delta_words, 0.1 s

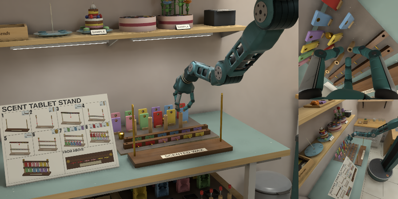R 138 547 1733, -13 97 21, 50 24 -83, 28, tips 0 -23 152, 19 11 152, -19 11 152. Base. Camera 667, -1 28 96, 100 3 0

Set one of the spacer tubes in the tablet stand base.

R down 3 tipaway 0 open 1t500500500i501500500m499500500
